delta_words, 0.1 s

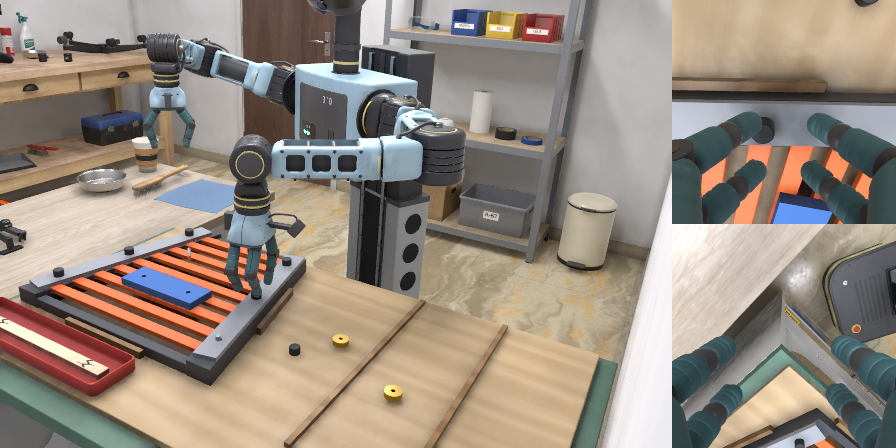R -391 389 1452, 0 100 0, 97 0 26, 60, tips 19 -38 131, 19 38 131, -19 37 131, -19 -38 131. L -124 496 936, 0 100 0, -30 0 -96, 28, tips 18 22 131, 19 -22 131, -19 -20 131, -19 20 130. Base. Camera 587, 2 38 93, 100 -4 0

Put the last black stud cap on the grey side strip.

R right 0 tipaway 0t500500500i500500501m500500500r500500500 L right 40 down 4 near 57 tipaway 0 close 1t500501500i500500500m500499500r500502501 B500500500
